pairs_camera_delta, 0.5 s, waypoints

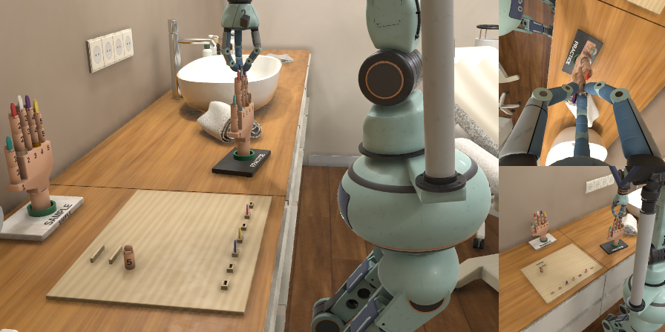R -22 -254 1249, 0 93 36, -93 -13 34, 12, tips 0 -14 147, 12 7 146, -12 7 146. Base. Camera 482, -1 -93 -36

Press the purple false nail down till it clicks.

position x=+0 y=+0 z=+0 grip=-12 thumb thumb_x=+0 thumb_y=+9 thumb_z=-2 index index_x=-8 index_y=-4 index_z=-2 middle middle_x=+7 middle_y=-4 middle_z=-2 | base forward=+0 left=+0 turn_left=+0.0
